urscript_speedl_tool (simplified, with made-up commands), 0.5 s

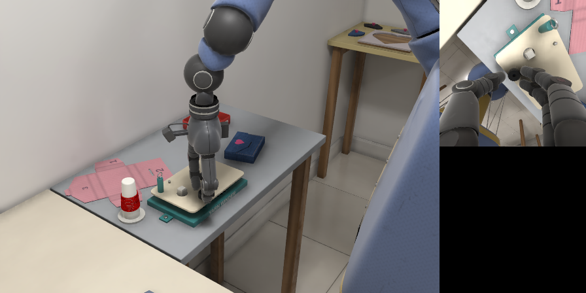R -28 583 858, 0 100 1, -21 -1 98, 28, tips 0 -26 176, 15 25 178, -15 25 178. Camera 653, 0 49 87, 100 -1 0

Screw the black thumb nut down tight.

speedl(in_tool([-0.006, 0.001, 0.006, 0.00, -0.01, -1.82]), a=5)
rq_move(207)
set_thumb([0.000, 0.000, 0.000])
set_index([0.000, 0.000, 0.000])
set_middle([0.000, 0.000, 0.000])
